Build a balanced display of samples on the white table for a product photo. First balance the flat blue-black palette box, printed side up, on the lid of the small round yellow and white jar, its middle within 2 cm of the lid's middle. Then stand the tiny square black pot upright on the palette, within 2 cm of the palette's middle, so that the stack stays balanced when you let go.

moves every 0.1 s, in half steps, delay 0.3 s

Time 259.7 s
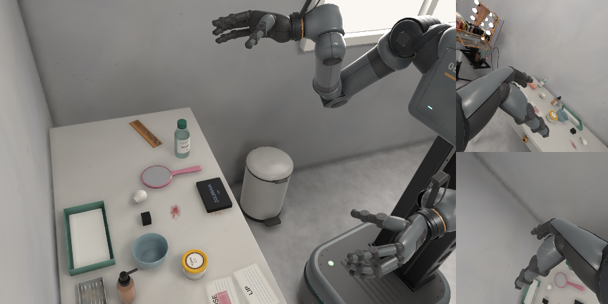C543 R511596456423519439439509579096t517487622i529606624m506607625r482607621e596659504 L577652362409532526527500596096t517513622i529394624m506393625r482393621e711666383

hold
R500504500 L500504500
R500516500e500516500 L500516500e500516500
R500530500e498532500 L500530500e500534498
R500544500e500542500 L500544500e500542500
R500552500e510546501 L500552500e502542506
R500550500e510546501 L500550500e502542506
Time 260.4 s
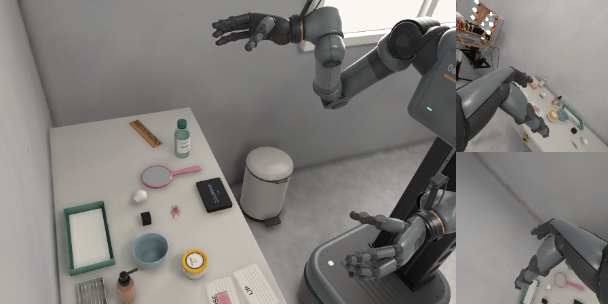C543 R511599456423519439439509579096t517487622i529606624m506607625r482607621e597661504 L577654362409532526527500596096t517513622i529394624m506393625r482393621e711667383

R500542500e502542500 L500542500e500540502
R500538500e498540498 L500538500e500540500
R500540500e500540500 L500540500e500540500
R500540500e500540500 L500540500e500540500
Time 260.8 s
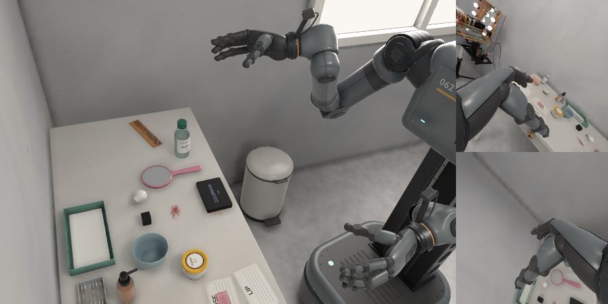C543 R511609456423519439439509579096t517487622i529606624m506607625r482607621e598670504 L577665362409531526527500596096t517513622i529394624m506393625r482393621e711676384

R502540500e500540500 L500540500e500540500
R500538500e498540500 L500540500e500540498
R500532500e490536499 L500532500e500542494
R500518500e486526497 L500518500e497534492
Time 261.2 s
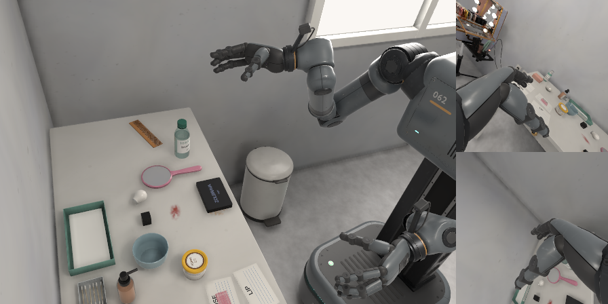C543 R511618456423519439439509579096t517487622i529606624m506607625r482607621e598679504 L577674362409532526527500596096t517513622i529394624m506393625r482393621e711685384

hold
hold
hold
hold
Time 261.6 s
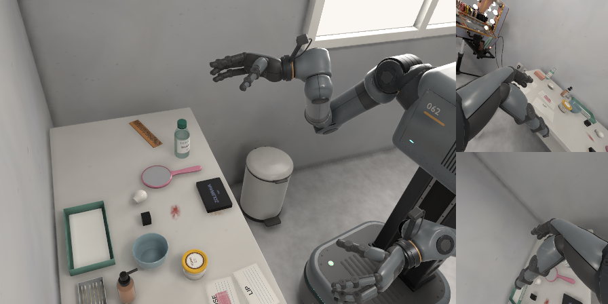C543 R511624456423519439439509579096t517487622i529606624m506607625r482607621e597687504 L577679362409532526527500596096t517513622i529394624m506393625r482393621e711693383

hold
hold
Rr501492501
Rr503463497
Rr505438472
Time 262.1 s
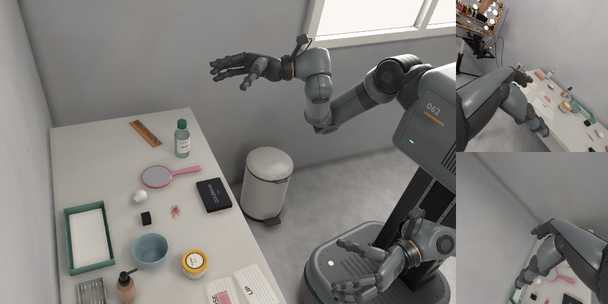C543 R511624456423519439439509579096t517487622i529606624m506607625r482607621e596687503 L577679362409532526527500596096t517513622i529394624m506393625r482393621e711694383

Rr504448451
Rr501474456
hold
Rr500499493
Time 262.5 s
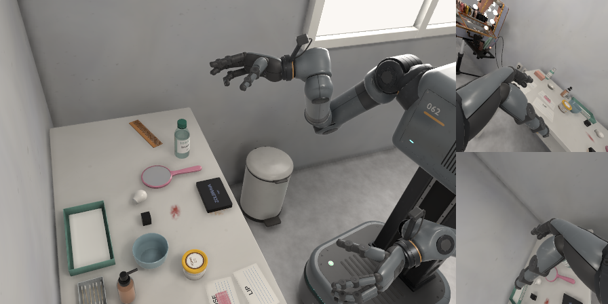C543 R511624456423519439439509579096t517487622i529606624m506607625r487553605e596687503 L577679362409532526527500596096t517513622i529394624m506393625r482393621e711694383

Rr500500495
R500504498502498500500t500505501i500496501m500495500r500501495
R500512496504492500500
R497524492508484499500t500506502i500495501m500495500r500500499
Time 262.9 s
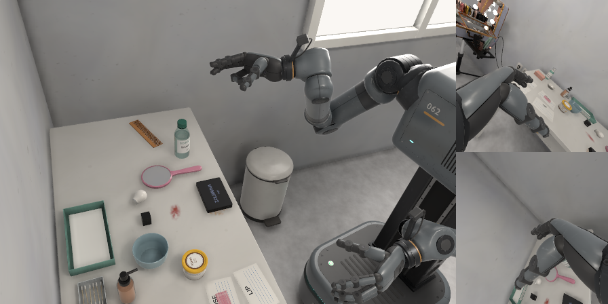C543 R511624456423519439439509579096t517487622i529606624m506607625r487540571e596687503 L577679362409532526527500596096t517513622i529394624m506393625r482393621e711694383

R495536490512478501500m500499500
R495544486516472501500t500509502i500495501m500497500r500500498
R495550484518468499500t499500500i500500499m500499500r500499500e542492545
R495552484520468498500t500504501i500496501m500495501r500500499e536486549
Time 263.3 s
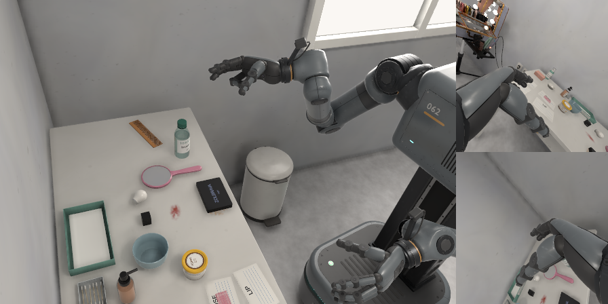C543 R511627454429522434433505574092t517493624i529601625m506602625r487540567e599687505 L577679362409532526527500596096t517513622i529394624m506393625r482393621e711694383

R495554484520466500500t500497499i500501500m500499500r500500501e530482548
R495552482518466501500i500501500e522478544
R493552483518466501500t500497499
R493552483520466500500
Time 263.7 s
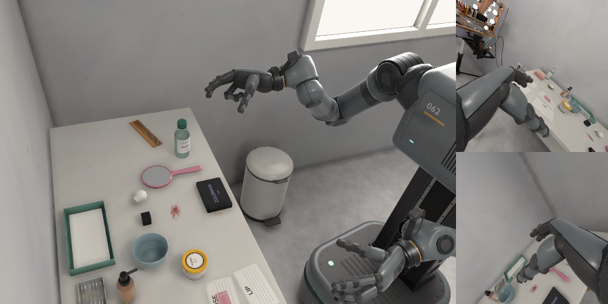C543 R510638450446533423418496557084t517497625i528597625m506598625r487540566e608686514 L577679362409532526527500596096t517513622i529394624m506393625r482393621e711693383

R492552481520468498500
R492552481520468498500
R494552480518466499500
R494552480520466498500
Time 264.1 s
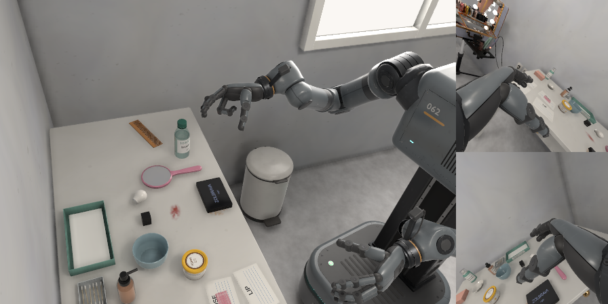C543 R509650446466544417406490533088t517495624i528599625m506599625r487540567e611680524 L577679362409532526527500596096t517513622i529394624m506393625r482393621e711694383

R494552480520466500500e467438537
R492550479520466500500
R492550479520468498500
R494552478518468499500
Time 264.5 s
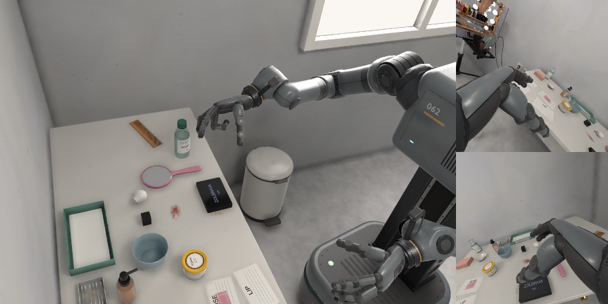C543 R509662441487557419401487506088t517495624i528599625m506599625r487540567e607670532 L577679362409532526527500596096t517513622i529394624m506393625r482393621e711694383

R494552480518466501500
R492554481520466500500
R494556478520468500500
R496562476516474499500
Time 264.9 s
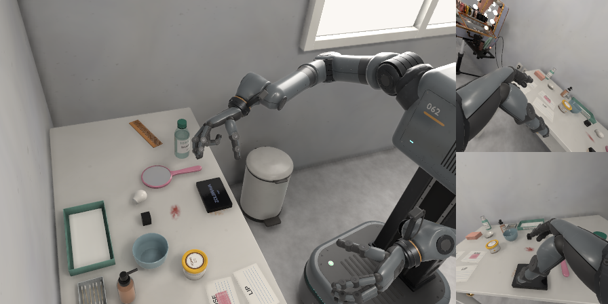C543 R508674437507568427403488480088t517495624i528599625m506599625r487540567e598657537 L577679362409532526527500596096t517513622i529394624m506393625r482393621e711694383

R496568476510482499500
R496564480506490500500
R499548484
R499526492
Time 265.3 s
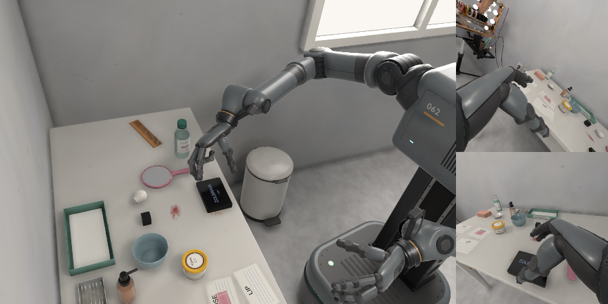C543 R507688433522576439410493458088t517495624i528599625m506599625r487540567e587652533 L577679362409532526527500596096t517513622i529394624m506393625r482393621e711694383

R500510498 L502500500
hold
hold
hold
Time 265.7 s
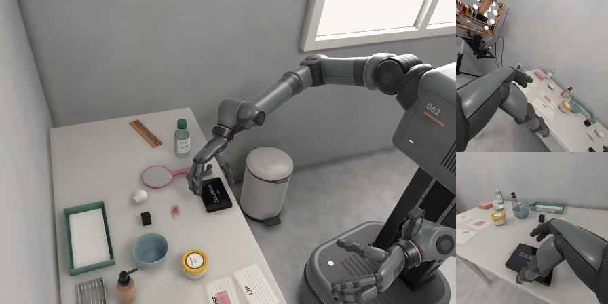C543 R507696430524577441411493455088t517495624i528599625m506599625r487540567e585657529 L577679362409532526527500596096t517513622i529394624m506393625r482393621e711694383

R502502500
R502506500
R502510500
R502510500
R502510500
R500510500
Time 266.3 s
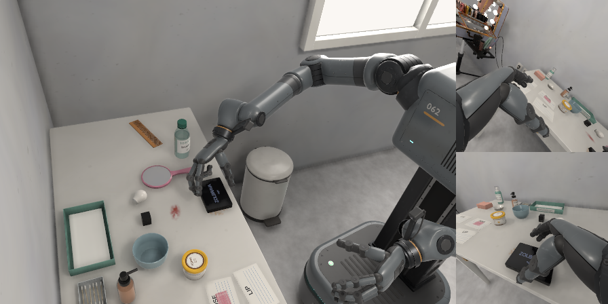C543 R507697430523577441411493456088t517495624i528599625m506599625r487540567e585657529 L577679362409532526527500596096t517513622i529394624m506393625r482393621e711694383

R500510500
R500510500
R500510500
R500510500
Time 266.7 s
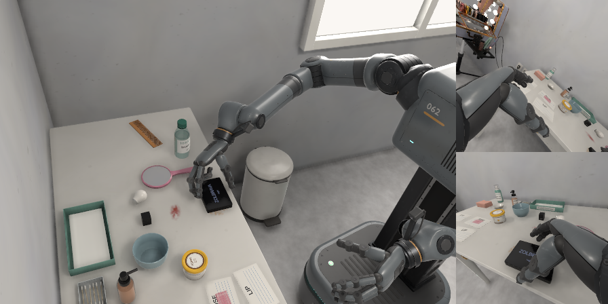C543 R507699430524577441411493456088t517495624i528599625m506599625r487540567e586658528 L577679362409532526527500596096t517513622i529394624m506393625r482393621e711694383

R500506500
hold
R500500500
hold
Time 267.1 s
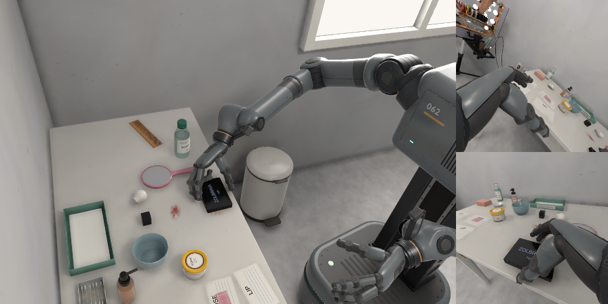C543 R507702430524577441411493456088t517495624i528599625m506599625r487540567e586659528 L577679362409532526527500596096t517513622i529394624m506393625r482393621e711694383

hold
Rt500505500i500495500m500494500
Rt500511500i499489500m500489500
R500500500t500511500i499489500m500488500
Rt500510500i499490500m500489500
Rt500499500i500501500m500499500
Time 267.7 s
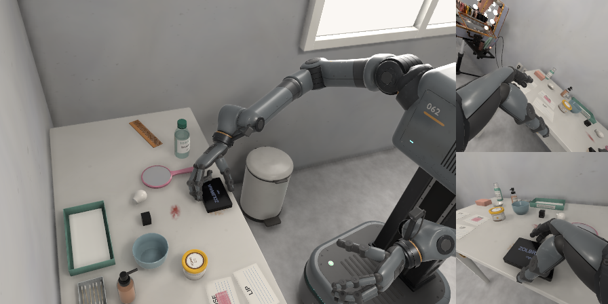C543 R507702430523577441411493456082t517498624i528595625m506596625r487540567e586659528 L577679362409532526527500596096t517513622i529394624m506393625r482393621e711694383

Rt500506500i500501500m500497499r500500498
Rt501513500i500498500m500494499r500500497
Rt501515500i500495500m500493499r500500497
Rt500516500i500494500m500489500r500500497
Rt500515499i500495499m500487499r500500497
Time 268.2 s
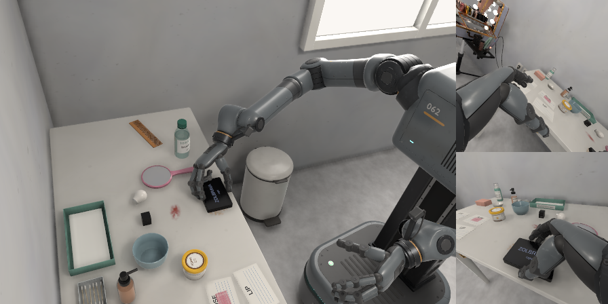C543 R507702430523577441411493456069t517503624i527588625m506590625r487540566e586659528 L577679362409532526527500596096t517513622i529394624m506393625r482393621e711694383

Ri500496500m500486499r500500497
Rr500500497
Rm500485499r500500497
R500494498
